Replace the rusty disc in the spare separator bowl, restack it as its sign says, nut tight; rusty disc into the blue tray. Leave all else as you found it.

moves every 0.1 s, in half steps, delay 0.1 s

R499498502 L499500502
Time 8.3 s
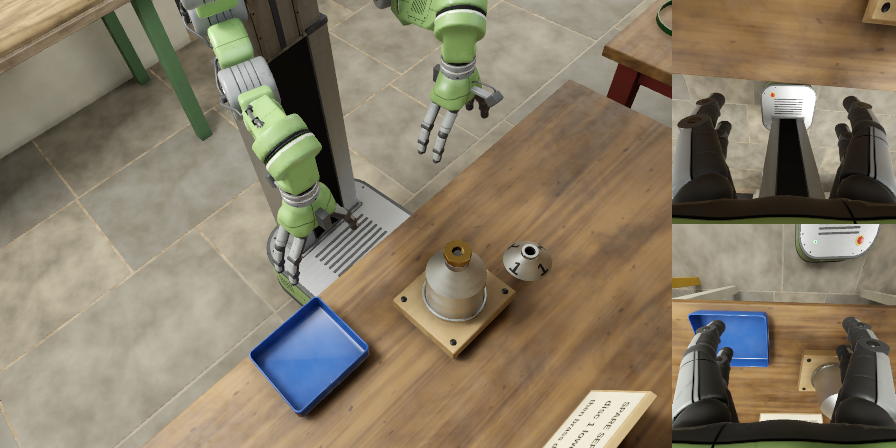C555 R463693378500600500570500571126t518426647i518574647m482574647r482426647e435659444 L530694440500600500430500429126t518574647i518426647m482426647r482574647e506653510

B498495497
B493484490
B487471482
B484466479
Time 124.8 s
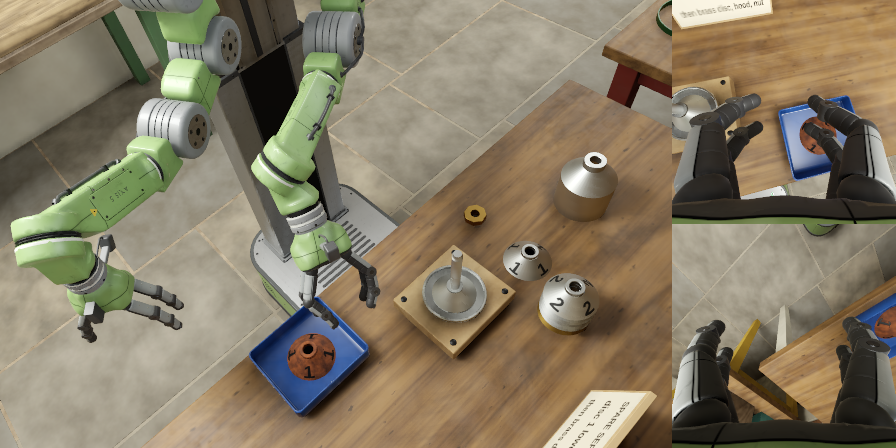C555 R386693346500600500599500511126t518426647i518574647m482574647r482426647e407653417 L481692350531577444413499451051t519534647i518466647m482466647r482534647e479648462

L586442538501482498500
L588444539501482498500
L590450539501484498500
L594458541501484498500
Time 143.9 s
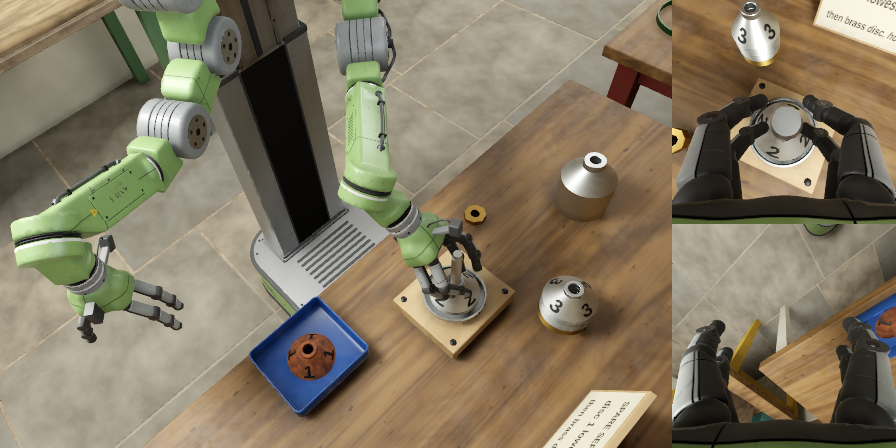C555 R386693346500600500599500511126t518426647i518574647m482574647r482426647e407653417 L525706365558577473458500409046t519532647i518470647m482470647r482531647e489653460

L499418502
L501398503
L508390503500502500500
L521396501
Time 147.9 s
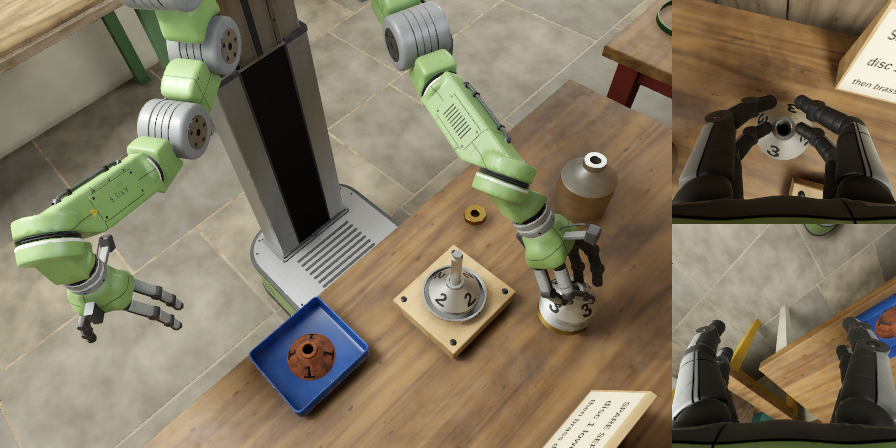C555 R386693346500600500599500511126t518426647i518574647m482574647r482426647e407653417 L573707358553577464444500417019t519519645i518484644m482479646r482522646e512645452

L484418505498498499500
L458412511500494500500
L434416513500492500500
L417420514500490500500
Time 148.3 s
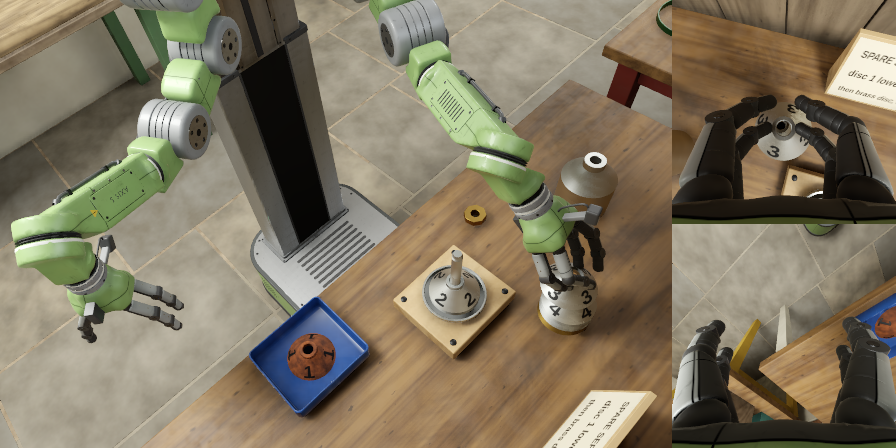C555 R386693346500600500599500511126t518426647i518574647m482574647r482426647e407653417 L567691358554576465446500416019t519519645i518484644m482479646r482521646e507643455

L410430516500490500500
L406436516502490501500
L401444517502490501500
L396458519500490500500
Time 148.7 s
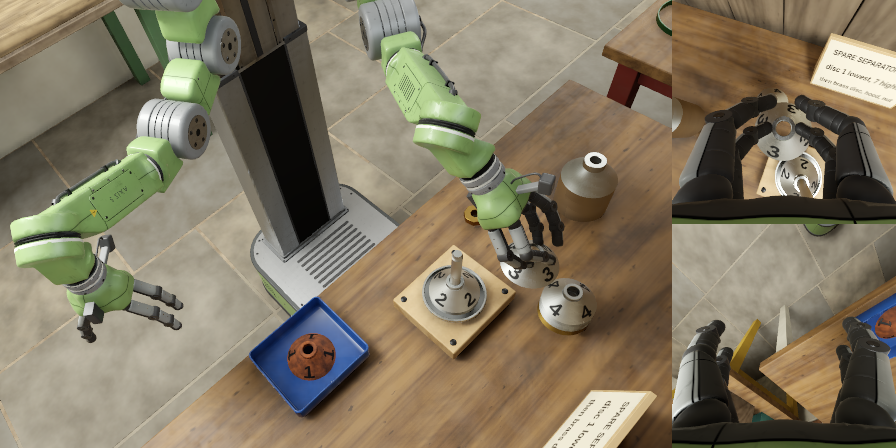C555 R386693346500600500599500511126t518426647i518574647m482574647r482426647e407653417 L548676361556576468451500413019t519519645i518484644m482479646r482521646e498641457

L396476519500492500500
L412488516502492501500
L435496511502494501500
L463500508
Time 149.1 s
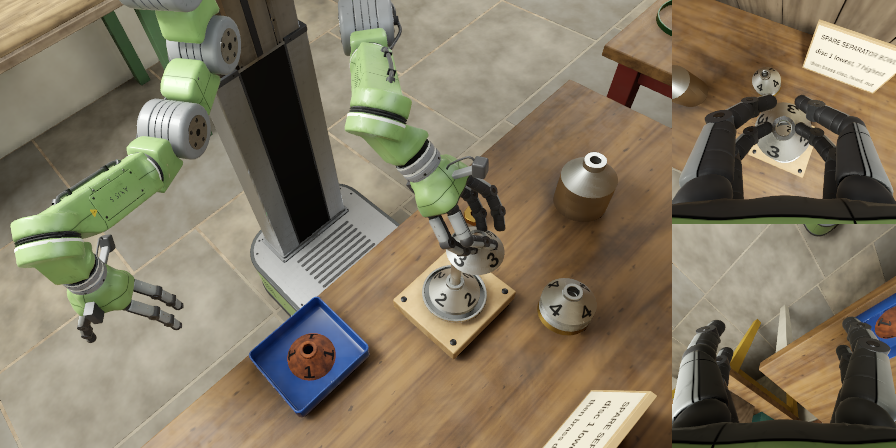C555 R386693346500600500599500511126t518426647i518574647m482574647r482426647e407653417 L528672364558576472456500410019t519519645i518484644m482479646r482521646e490641458

hold
hold
hold
hold
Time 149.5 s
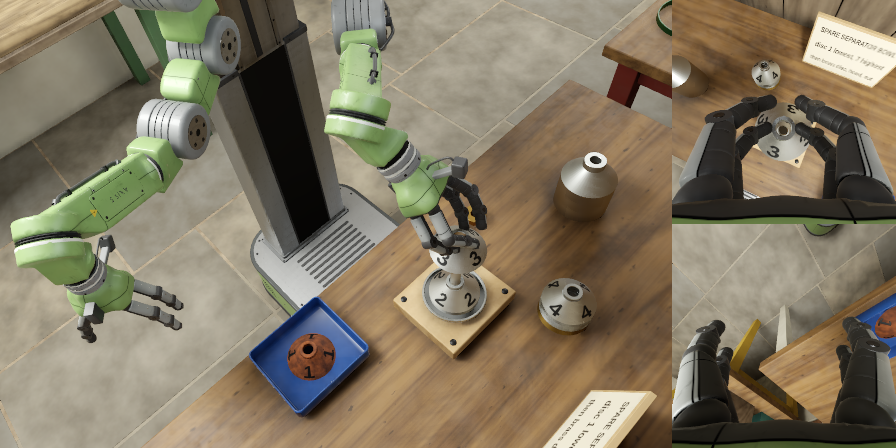C555 R386693346500600500599500511126t518426647i518574647m482574647r482426647e407653417 L525672365558576472457500410019t519519645i518484644m482479646r482521646e489641458

hold
hold
hold
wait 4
L499518504
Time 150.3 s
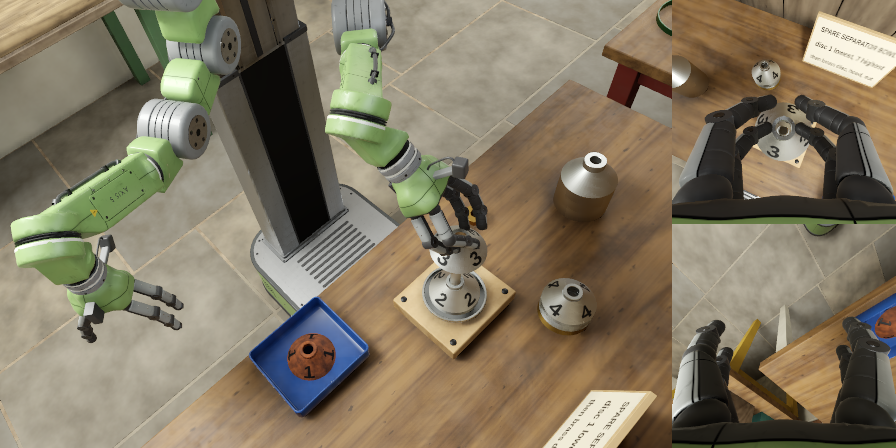C555 R386693346500600500599500511126t518426647i518574647m482574647r482426647e407653417 L525672365558576472457500410019t519519645i518484644m482479646r482521646e489641458

L499538504
L499550504
L499550504
L499550504
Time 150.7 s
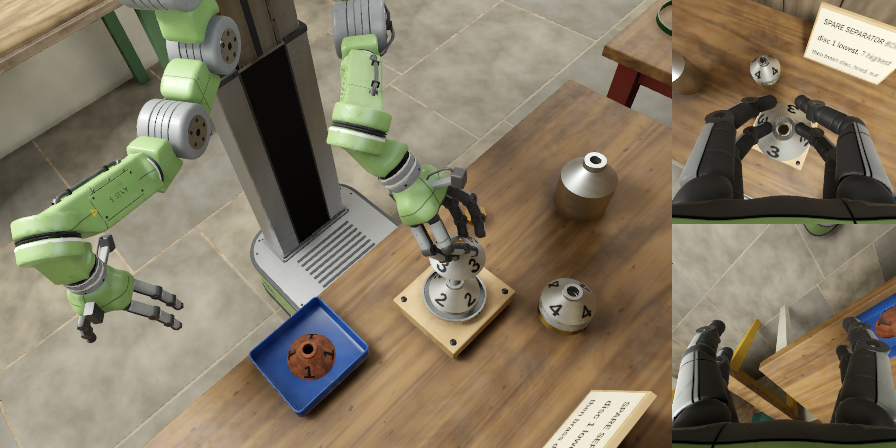C555 R386693346500600500599500511126t518426647i518574647m482574647r482426647e407653417 L525680365558576472457500410019t519519645i518484644m482479646r482521646e489645459

L499548504
L501560504
L501572503
L501570503
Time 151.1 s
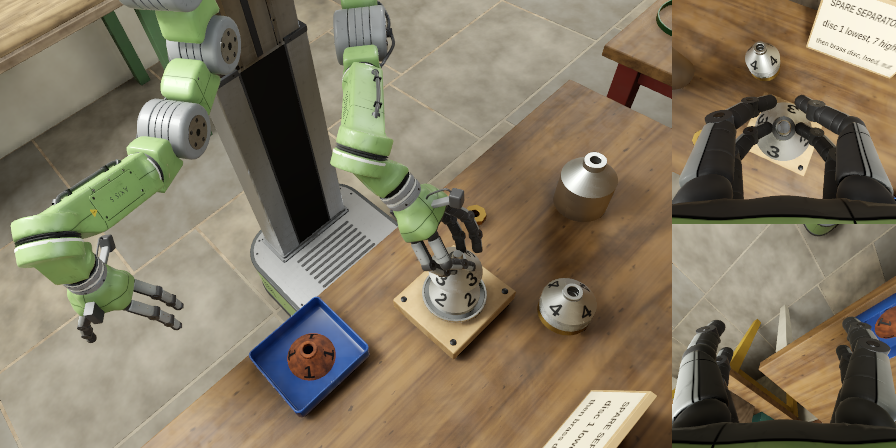C555 R386693346500600500599500511126t518426647i518574647m482574647r482426647e407653417 L525693365558576473457500410019t519519645i518484644m482479646r482521646e489650460

L499556502
L499540504
L499526504499500502500
L501512504
